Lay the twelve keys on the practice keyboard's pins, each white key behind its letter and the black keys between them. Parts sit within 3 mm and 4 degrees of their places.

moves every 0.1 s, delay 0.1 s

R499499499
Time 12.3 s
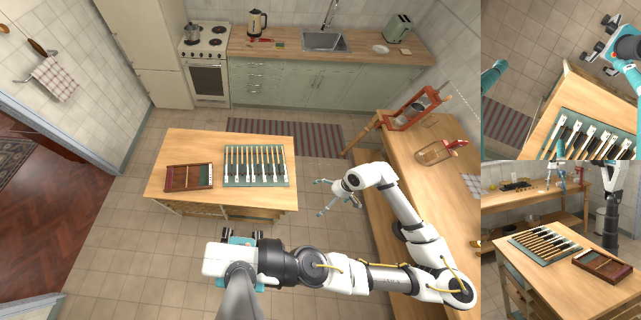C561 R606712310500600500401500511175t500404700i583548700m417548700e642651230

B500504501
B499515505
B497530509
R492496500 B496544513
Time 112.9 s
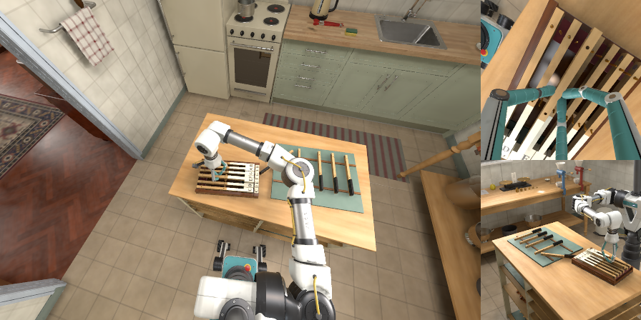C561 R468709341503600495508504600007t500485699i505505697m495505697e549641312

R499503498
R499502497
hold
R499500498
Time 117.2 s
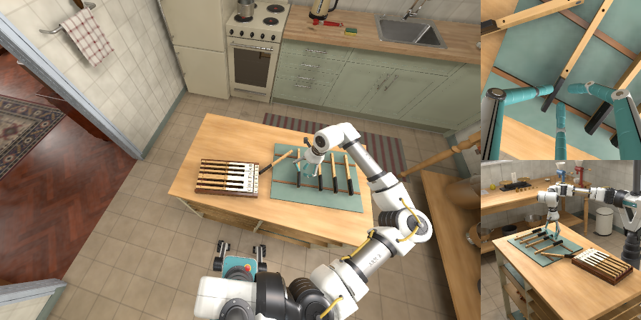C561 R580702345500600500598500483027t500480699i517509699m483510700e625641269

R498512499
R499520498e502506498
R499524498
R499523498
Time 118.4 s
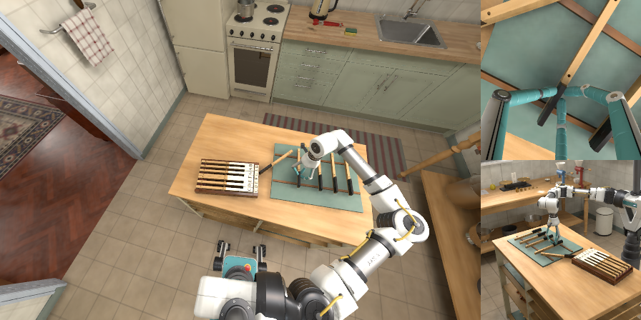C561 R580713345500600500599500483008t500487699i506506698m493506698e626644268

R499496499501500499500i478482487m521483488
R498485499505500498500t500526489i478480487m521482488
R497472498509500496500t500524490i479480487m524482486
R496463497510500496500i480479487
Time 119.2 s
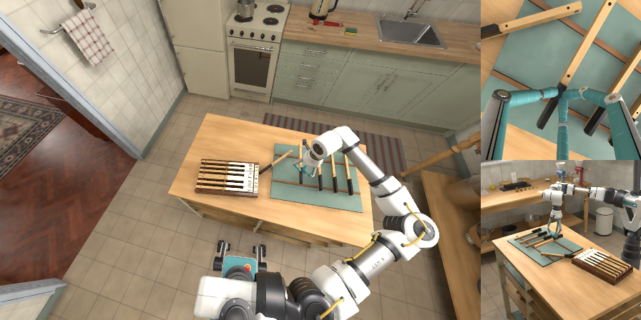C561 R578700345504599511599498484004t500489698i504506697m496506697e627640266

R459483492500474499500e491492512
R447489490500466500500e489493515
R439494488500460500500
R432497487500458500500
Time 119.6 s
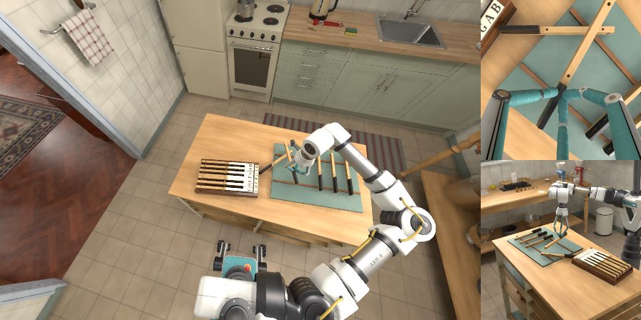C561 R564695343502599512599497513004t500489698i504506697m496506697e624637270

R429498486500457500500
R427499486500457501500
R427499486500457501500e471500532
R427499486500457501500e467499533
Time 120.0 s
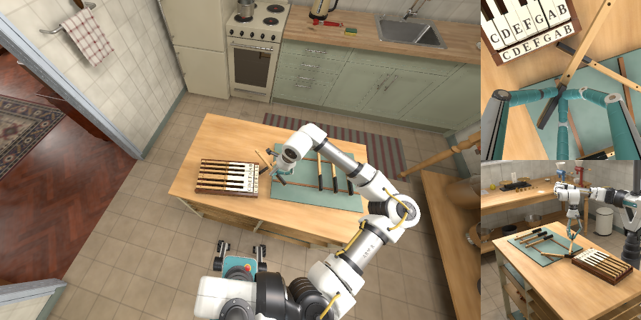C561 R541694338496599511581497558004t500489698i504506697m496506697e617636279

R427499487500457500500e463498534
R427498487500457500500e460500534
R427499487500458501500e456501534
R427499487500463501500
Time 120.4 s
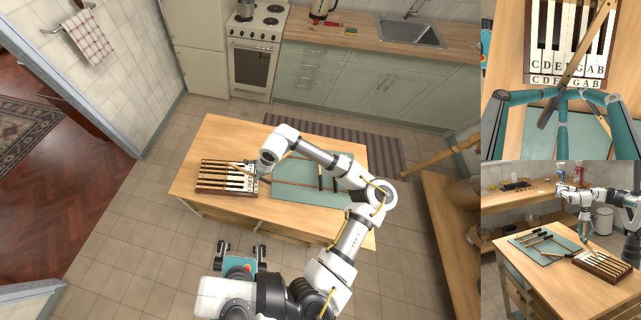C561 R518694334492599508544497590004t500489698i504506697m496506697e605635291

R427500486500469501500
R431502487500479500500
R438505488500488500500
R452510491
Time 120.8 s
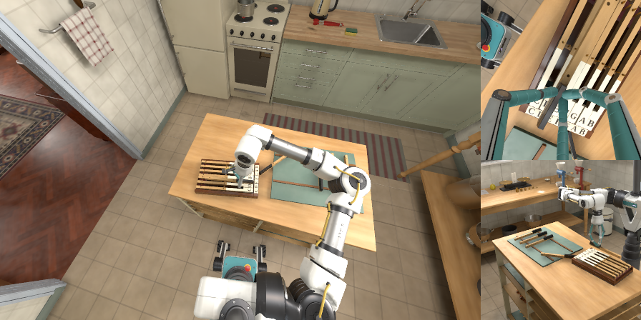C561 R495695330490599504512497599004t500489698i504506697m496506697e588634301

R467513493
R482512496
R492509497
hold
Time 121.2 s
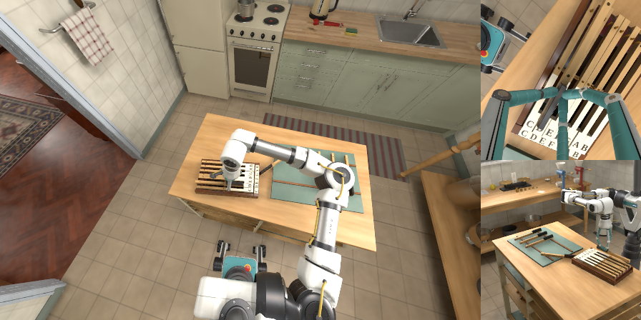C561 R484699328490599504509497600004t500489698i504506697m496506697e578635306

hold
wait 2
R499500499
R500502499501501500500
R500505499502501500500
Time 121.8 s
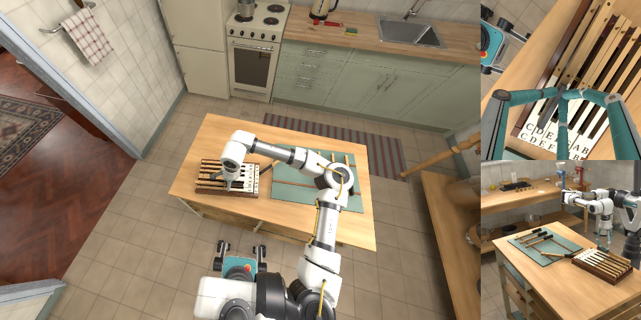C561 R484700328489599504510497600004t500489698i504506697m496506697e578636306

R500506499
R500505498
R499505499
R499505499
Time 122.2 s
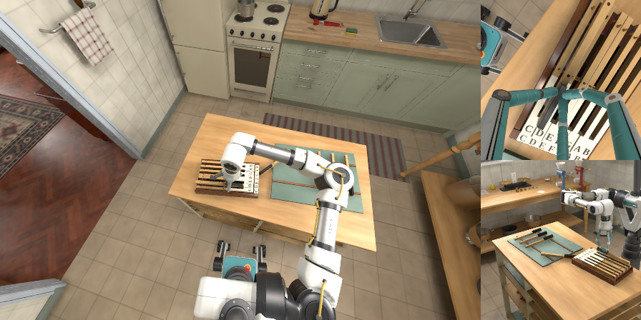C561 R484702328489599505510496599004t500489698i504506697m496506697e579637306

R499506499
R499506499
R499506499
R499506499
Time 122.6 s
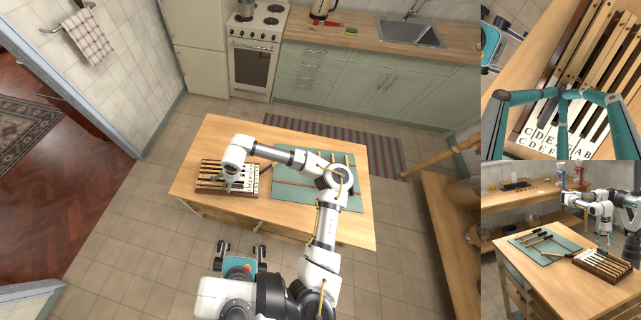C561 R484704328489599506510496599004t500489698i504506697m496506697e579638306

R499505498
R499503499
R499503500
R499503500
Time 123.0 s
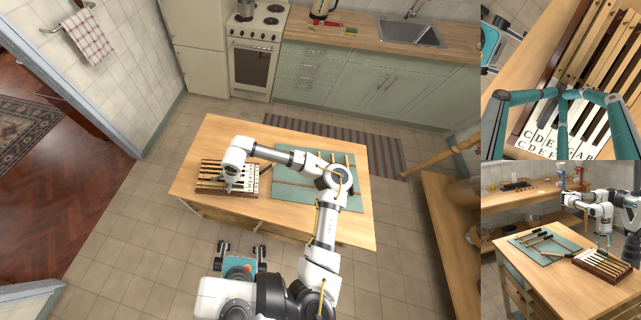C561 R484706327489599506510496599004t500489698i504506697m496506697e579639306

R499505499
R499505499e502500499
R499505499e502500499
R499505499e500502500
